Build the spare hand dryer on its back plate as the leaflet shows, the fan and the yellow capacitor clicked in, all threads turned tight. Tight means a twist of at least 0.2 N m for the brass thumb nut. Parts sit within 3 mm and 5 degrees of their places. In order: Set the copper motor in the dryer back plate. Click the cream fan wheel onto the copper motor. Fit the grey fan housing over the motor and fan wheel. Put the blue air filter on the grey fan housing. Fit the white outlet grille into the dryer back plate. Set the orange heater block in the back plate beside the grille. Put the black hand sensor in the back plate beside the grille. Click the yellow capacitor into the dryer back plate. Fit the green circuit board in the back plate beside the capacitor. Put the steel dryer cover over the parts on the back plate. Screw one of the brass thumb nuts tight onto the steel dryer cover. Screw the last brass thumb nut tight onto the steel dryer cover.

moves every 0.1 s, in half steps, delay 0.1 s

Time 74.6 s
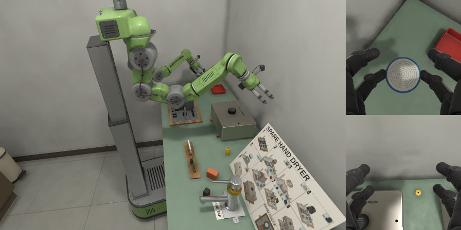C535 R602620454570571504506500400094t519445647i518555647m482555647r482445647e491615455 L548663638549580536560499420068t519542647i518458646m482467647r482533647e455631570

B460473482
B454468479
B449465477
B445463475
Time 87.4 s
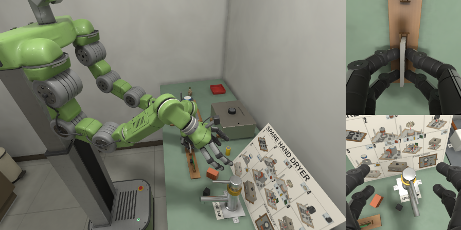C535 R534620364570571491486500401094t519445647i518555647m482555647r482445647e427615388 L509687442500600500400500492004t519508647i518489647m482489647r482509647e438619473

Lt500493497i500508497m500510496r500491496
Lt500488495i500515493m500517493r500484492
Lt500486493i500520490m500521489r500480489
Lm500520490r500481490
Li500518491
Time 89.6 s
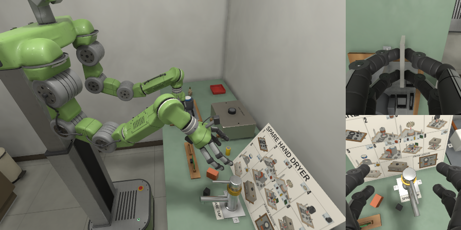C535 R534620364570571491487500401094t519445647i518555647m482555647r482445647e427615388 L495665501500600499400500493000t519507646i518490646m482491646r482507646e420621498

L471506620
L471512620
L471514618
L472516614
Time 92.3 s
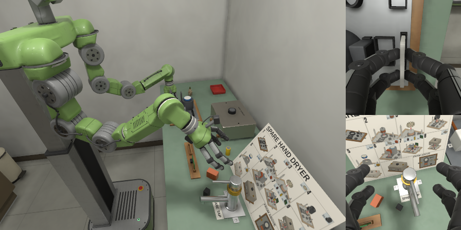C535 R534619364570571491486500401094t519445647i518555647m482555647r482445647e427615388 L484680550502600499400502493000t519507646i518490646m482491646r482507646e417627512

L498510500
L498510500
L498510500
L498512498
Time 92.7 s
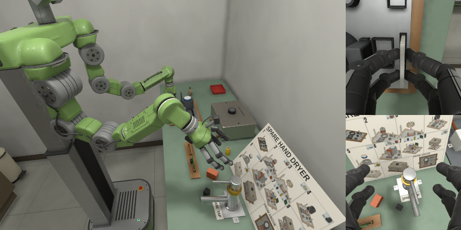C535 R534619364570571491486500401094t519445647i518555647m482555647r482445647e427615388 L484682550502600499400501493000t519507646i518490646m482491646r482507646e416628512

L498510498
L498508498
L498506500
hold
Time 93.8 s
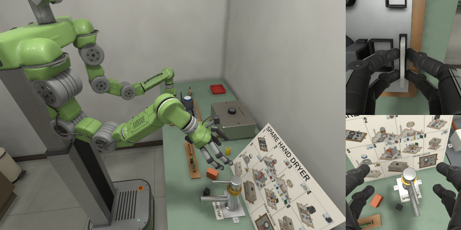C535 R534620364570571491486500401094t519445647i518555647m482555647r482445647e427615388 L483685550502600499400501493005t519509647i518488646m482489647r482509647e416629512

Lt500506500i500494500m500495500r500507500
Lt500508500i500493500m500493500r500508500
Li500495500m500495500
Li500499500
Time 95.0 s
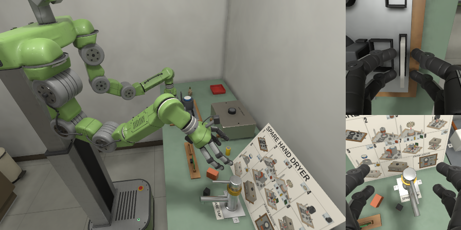C535 R534620364570571491486500401094t519445647i518555647m482555647r482445647e427615388 L484685550502600499400501493020t519518647i518482646m482482647r482518647e416629512

L498464498
L498462498
L498464500
L498478500
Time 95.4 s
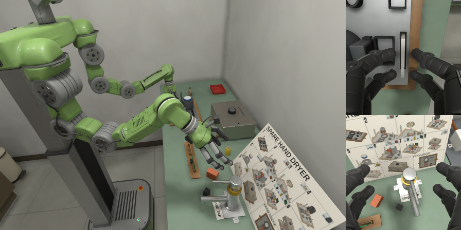C535 R534619364570571491486500401094t519445647i518555647m482555647r482445647e427615388 L484678550502600499400502493021t519518647i518482646m482482647r482518647e416626512

L498492500
hold
hold
R497514510500494502500t500509500i500496500m500495500r500505500 L502480498500496496500
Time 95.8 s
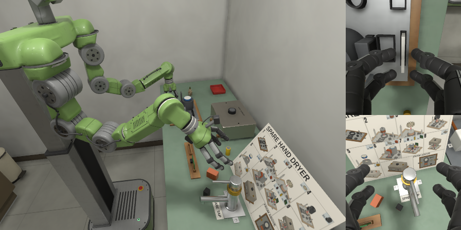C535 R534620364570571491486500401094t519445647i518555647m482555647r482445647e427615388 L484675550502600499400501493021t519518647i518482646m482482647r482518647e417625512

R496532522498486506500t500514500i500490500m500490500r500510500 L510460499503490492500
R496546534495478512500t500512500i500489500m500489500r500511500 L518450497505478486500
R497554542491470515500i500489500m500490500r500510500 L524450496505468480500
R499564546485460517500i500496500m500496500r500505500 L528450496506462472500
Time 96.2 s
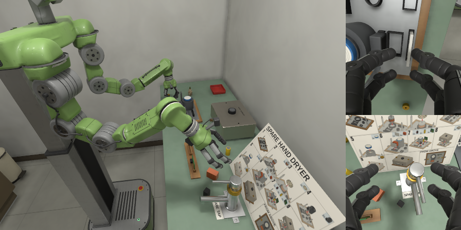C535 R534629371565576498501496400069t519459647i518544647m482543647r482456647e427616389 L487666550511599502403511479021t519518647i518482646m482482647r482518647e416623511

R498570550479454514500t500497500i500500499m500500499r500501500 L530448496506456466500
R496570552479450511500t500506499i500482497m500482497r500518497 L528450496505452464500
R494570550483446507500t500502500i500498500m500498500r500502500 L528450496501450462500
R495566546498444506500t500511499i500487499m500487499r500513498 L526452498497450464500
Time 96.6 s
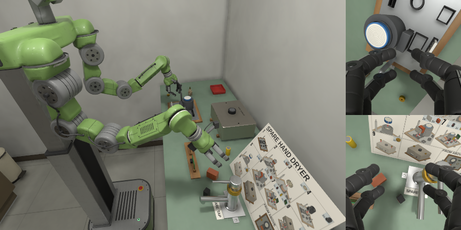C535 R534642381558581506532484407058t519461646i518535646m482534646r482466646e427619390 L494657550530595512418532453021t519518647i518482646m482482647r482518647e412624508

R497566542512444507500t500498500i500506501m500507501r500493501e509502493 L528452496493450465500e489510489
R499562540522448506500 L530450496486450469500e500504496
R499560538526452504500 L532450496480448472500
R500560532522458500500 L532450498474448476500
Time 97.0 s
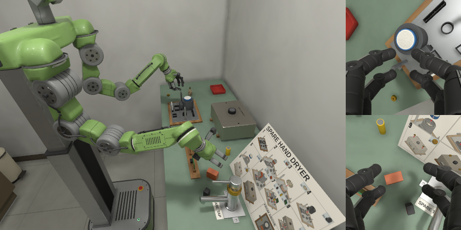C535 R533656391547581534566493425061t519461646i518538647m482538647r482462647e429620388 L501646549546587519450543425021t519518647i518482646m482482647r482518647e410626506

R498560524516468497500e525516484 L532450498469450480500e512486505
R497554514510480499500i500501500e517516491 L530448498468452478500
R496542506e508512495 L530446498468454476500
R496522502e502504498 L532444500468456474500
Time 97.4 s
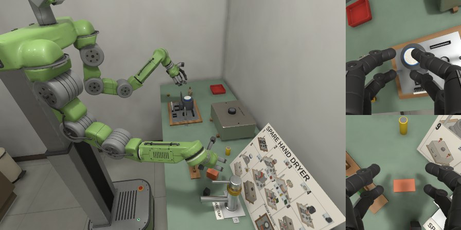C535 R533668395538577551580500440063t519460646i518539647m482540647r482460647e434622385 L508636549553583519488529405021t519518647i518482646m482482647r482518647e414622508

R496506500e502502500 L532446500470460472500
Re502500498 L530448498476466472500
L528452498480472474500
L524458498485478479500
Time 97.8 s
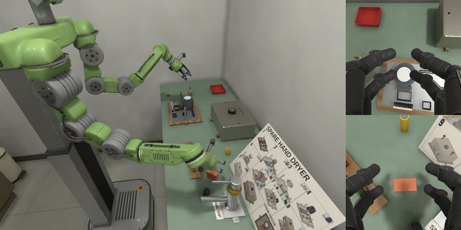C535 R533670396538577551580500440064t519460646i518540647m482540647r482460647e434623385 L516625549563575519518509402021t519518647i518482646m482482647r482518647e416618509

L520464497489484485500
L512478499493492491500
hold
hold
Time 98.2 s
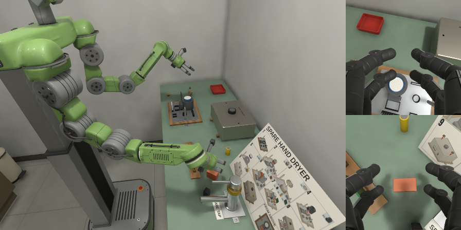C535 R533670395538577551580500440064t519460646i518540647m482540647r482460647e434623385 L520619548568571520528500404021t519518647i518482646m482482647r482518647e418617509

R498498500
hold
hold
R506516506500498500500
R511534511
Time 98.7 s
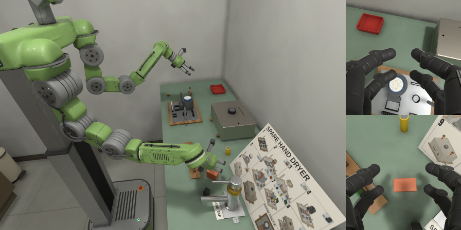C535 R533670396538577551580500440064t519460646i518540647m482540647r482460647e434623385 L520619548568571520528500404021t519518647i518482646m482482647r482518647e418617509

R509544511500496498500
R507542509
R504538506
R500534502500500500500
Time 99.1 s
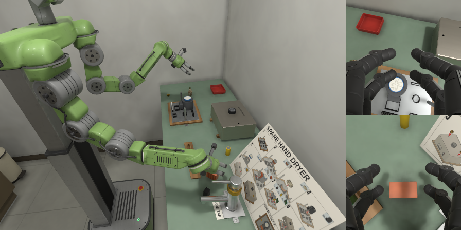C535 R535680398538577552581500442064t519460646i518540647m482540647r482460647e437624385 L520619548568571520528500404021t519518647i518482646m482482647r482518647e418617509

R498528500
R496524500
R496520500
R498512500
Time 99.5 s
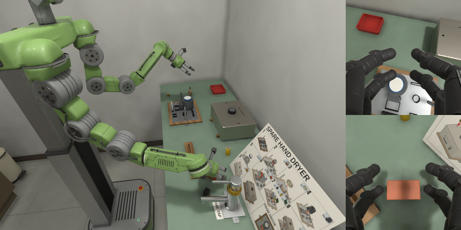C535 R535686398537577552581500442064t519460646i518540647m482540647r482460647e438625385 L520619548568571520528500404021t519518647i518482646m482482647r482518647e418617509

R498506500
hold
hold
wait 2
Rm500491500r500509500
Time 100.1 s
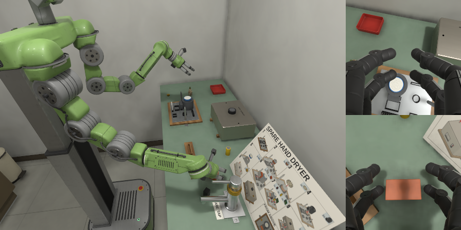C535 R535687398538577552581500442064t519460646i518540647m482540647r482460647e438626385 L520619548568571520528500404021t519518647i518482646m482482647r482518647e418617509

Rm500490500r500510500
Rm500491500
Rr500505500
Rm500494499r500507499
Rm500491499r500510498
Rm500488499r500512498
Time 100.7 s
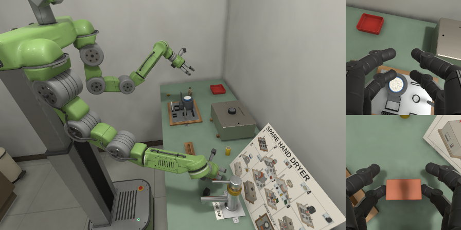C535 R535687398538577552581500442064t519460646i518540647m482532647r482468647e438626385 L520619548568571520528500404021t519518647i518482646m482482647r482518647e418617509

Rm500486498r500514497
Rm500484497r500516497
Rm500483496r500518496
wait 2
R498476500
R500454502
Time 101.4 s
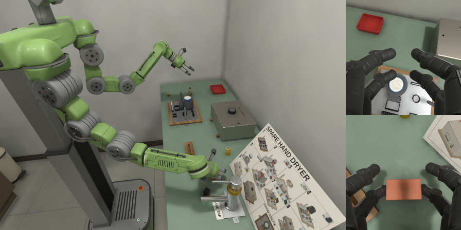C535 R535687398538577552581500442064t519460646i518540647m482531647r482469647e438626385 L520619548568571520528500404021t519518647i518482646m482482647r482518647e418617509

R501434516496508500500
R501432536490520499500 L496498500
R504438558482536499500
R507450575478548496500
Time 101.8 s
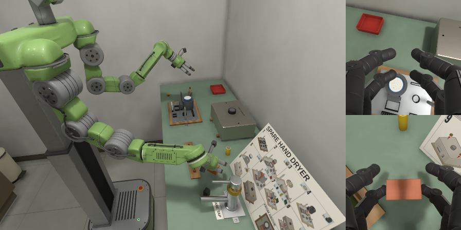C535 R536674402543579544575496434064t519460646i518540647m482532647r482469647e432625391 L520619548568571520528500404021t519518647i518482646m482482647r482518647e418617509

R508456583486554495500
R510456585496554494500
R510460577500544494500
R508468561500532494500
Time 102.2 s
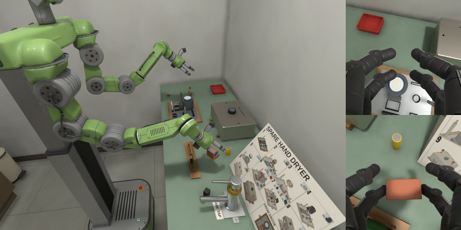C535 R538666417556580521549488414064t519460646i518540647m482532647r482469647e427625399 L520619549568571520528500404021t519518647i518482646m482482647r482518647e418617509

R504480534500518496500
R499492512
hold
hold
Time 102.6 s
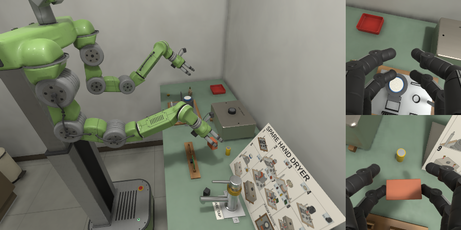C535 R540662426560579512535487407064t519460646i518540647m482532647r482469647e427624403 L520619549568571519528500404021t519518647i518482646m482482647r482518647e418617509

hold
hold
R496500498
hold
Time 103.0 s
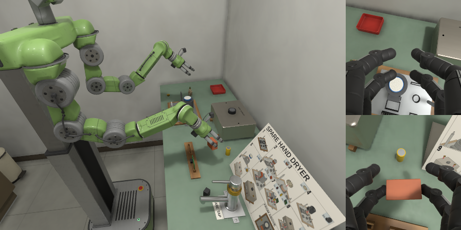C535 R539662425560579512535487407064t519460646i518540647m482532647r482469647e427624403 L520619548568571520528500404021t519518647i518482646m482482647r482518647e418617509

hold
hold
B500502501
B500509503
B500519507
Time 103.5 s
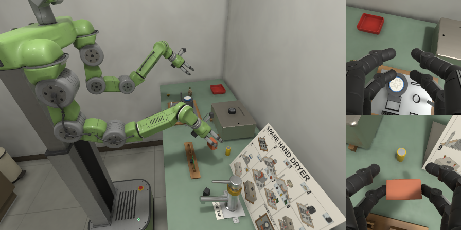C535 R539662426560579512535488407064t519460646i518540647m482532647r482469647e427624403 L520619549568571520528500404021t519518647i518482646m482482647r482518647e418617510

B499529511
B499538514
B499546517
B499553519
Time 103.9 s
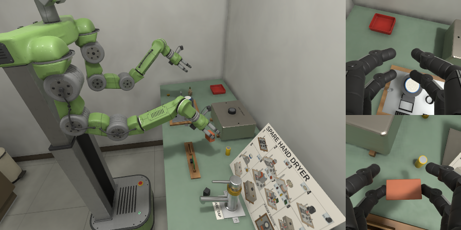C535 R538662448560579515539488409064t519460646i518540647m482532647r482469647e427624422 L514619570567571523532500405021t519518647i518482646m482482647r482518647e414617528

B498558521
B498560522
B498561523
B498561523
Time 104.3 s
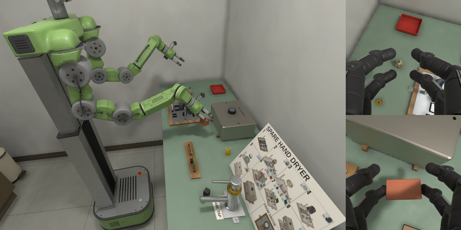C535 R535662479559579518544487411064t519460646i518540647m482532647r482469647e426624443 L504619600566571526537500407021t519518647i518482646m482482647r482518647e408617548

B498560523
B498556522
B498550519
B498544516
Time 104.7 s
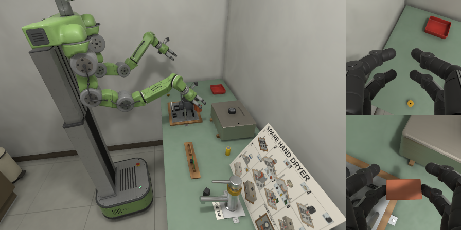C535 R529662519557579522550487415064t519460646i518540647m482532647r482469647e422624477 L489619637564571530544499410021t519518647i518482646m482482647r482518647e396617580

B499536513
B500527510
B500517507
hold
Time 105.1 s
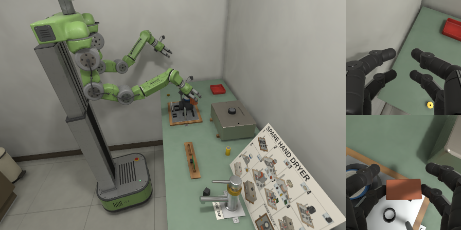C535 R525662535557579523553487416064t519460646i518540647m482532647r482469647e420624489 L482619652563571532546500411021t519518647i518482646m482482647r482518647e391617591

hold
hold
hold
hold
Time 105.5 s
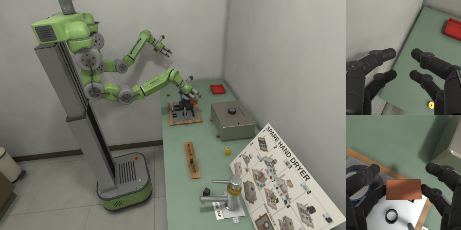C535 R526662534556579524553488416064t519460646i518540647m482532647r482469647e419624491 L482619651563571533546500411021t519518647i518482646m482482647r482518647e390617593

hold
hold
hold
hold
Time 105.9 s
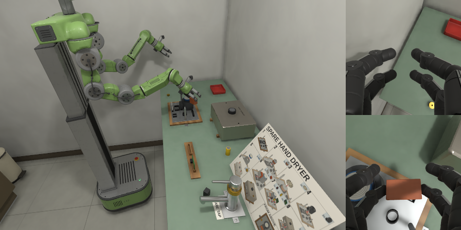C535 R525662536556579524553487416064t519460646i518540647m482532647r482469647e419624491 L481619652563571533547500411021t519518647i518482646m482482647r482518647e390617593

hold
hold
R484484506502504501500
R467470515502508501500
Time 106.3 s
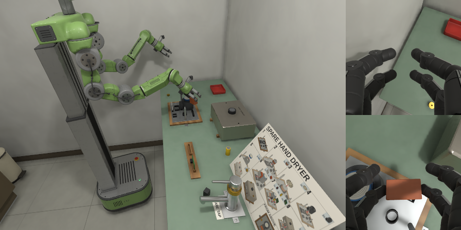C535 R525662535556579524553488416064t519460646i518540647m482532647r482469647e419624491 L482619652563571533546500411021t519518647i518482646m482482647r482518647e390617593

R450458523506516502500
R437460530509522505500
R423478538514528508500
R411506543518534509500
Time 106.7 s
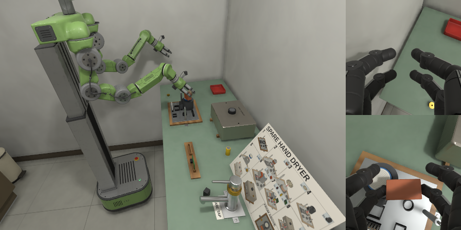C535 R514654541558579521542493410064t519460646i518540647m482532647r482469647e414623491 L481619652563571533547500411021t519518647i518482646m482482647r482518647e390617593

R413544542513538504500
R428570536505540495500
R449580527500532494500
R466574517500524494500
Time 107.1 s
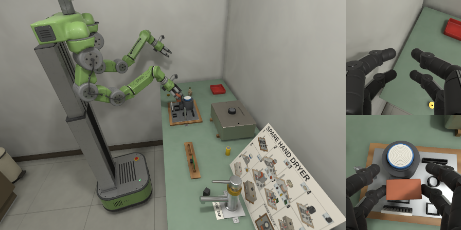C535 R498664549562578510516500401064t519460646i518540647m482532647r482469647e404626491 L481619652563571533547500411021t519518647i518482646m482482647r482518647e390617593

R483562508
R494548500501504498500
R497526497
hold
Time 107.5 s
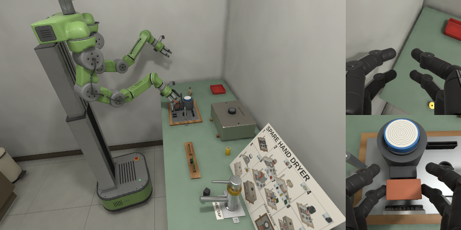C535 R495677551564576505508500400064t519460646i518540647m482532647r482469647e402629491 L482619652563571533546500411021t519518647i518482646m482482647r482518647e390617593

hold
hold
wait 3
R500498500
hold
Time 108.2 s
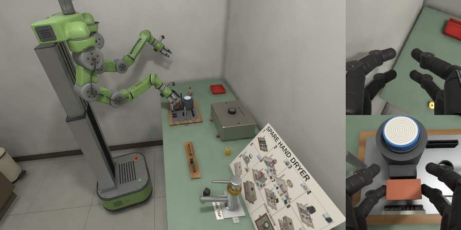C535 R495677551564577505508500400064t519460646i518540647m482532647r482469647e402629491 L481619652563571533546500411021t519518647i518482646m482482647r482518647e390617593

hold
hold
R499500498499500502500
R499504498498502501500
R498508499497502503500
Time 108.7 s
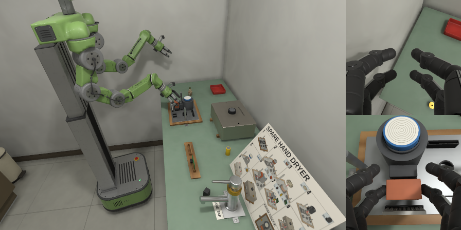C535 R495677551564577505508500400064t519460646i518540647m482532647r482469647e402629491 L481619652563571533546500411021t519518647i518482646m482482647r482518647e390617593

R498510499
R499510498
R499510498
R499510498
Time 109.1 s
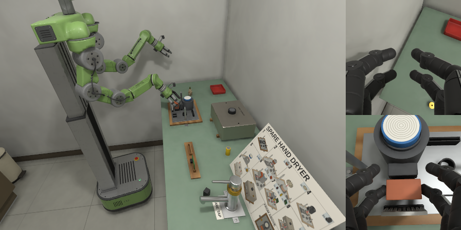C535 R495680551563578503507498400064t519460646i518540647m482532647r482469647e403630492 L482619652563571533546500411021t519518647i518482646m482482647r482518647e390617593

R499510498
R499510498
R498510499
R498510499
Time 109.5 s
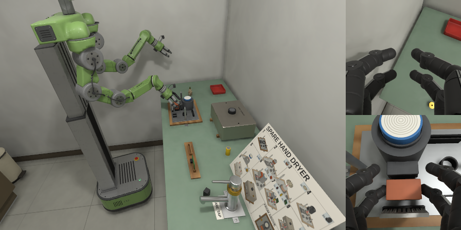C535 R495682551563578503507498400064t519460646i518540647m482531647r482469647e403630492 L481619652563571533546500411021t519518647i518482646m482482647r482518647e390617593

R499506498
R497502497
R497502497
hold
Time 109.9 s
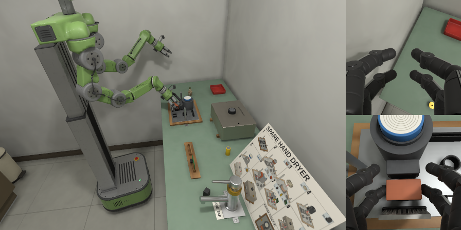C535 R495683551563578504507499400064t519460646i518540647m482532647r482469647e403630492 L481619652563571533546500411021t519518647i518482646m482482647r482518647e390617593

hold
Rm500499500r500501500
hold
Rt500499500i500501500m500501500r500499500
Rt500498500i500502500r500499500
Rt500499500i500501500m500501500
Rt500501500i500499500
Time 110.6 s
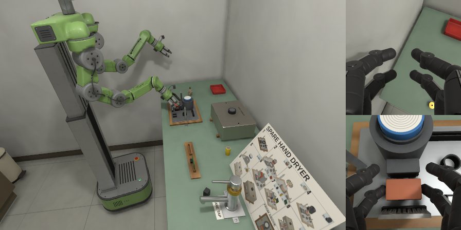C535 R495684551563578503507498400066t519459646i518541647m482534647r482467647e403630492 L481619652563571533546500411021t519518647i518482646m482482647r482518647e390617593

Rt500502500
Rt500502500
R499496498i500499500
R499488498
R499480498
R499470498
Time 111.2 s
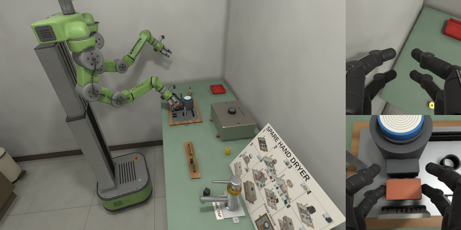C535 R495683551563578503507498400063t519460646i518540647m482534648r482467647e403630492 L481619652563571533546500411021t519518647i518482646m482482647r482518647e390617593

R500462500
R500460500
R499466498m500504500r500496500
R497482497m500506499r500494499
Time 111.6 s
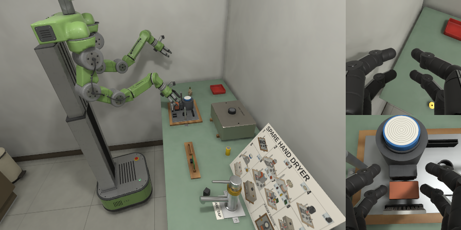C535 R495675551563578504507499400063t519460646i518539647m482534647r482466647e403628492 L481619652563571533546500411021t519518647i518482646m482482647r482518647e390617593

R499492498m500505499
hold
Rr500499500
R499494496t500504500i500496500m500496500r500504500
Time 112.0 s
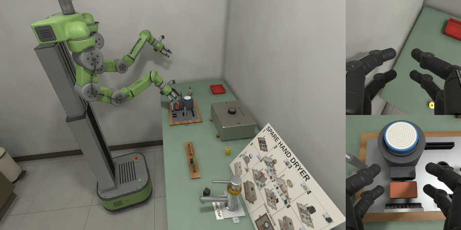C535 R495673551563578503507498400063t519460646i518539647m482539647r482461646e403628492 L481619652563571533546500411021t519518647i518482646m482482647r482518647e390617593

R500480484500502500500t500509500i500490500m500490500r500510500
R503468468501502502500t500509500i500491500m500491500r500509500
R505464445502504509500t500512498i500482496m500482496r500518497
R510464422503506519500t500501500i500498500m500498500r500502500
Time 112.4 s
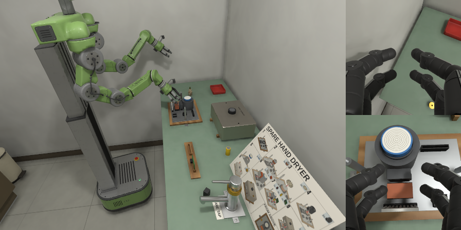C535 R496670548562578503507499400048t519468646i518532647m482532647r482468646e402627491 L482619652563571533546500411021t519518647i518482646m482482647r482518647e390617593

R513462402505508533500t500502500i500497500m500497500r500503500
R516456390509508542500t500515496i500480494m500480494r500520494
R517454386510510544500t500501501i500501501m500501501r500499501
R518454385509510542500t500497502i500506502m500506502r500494502
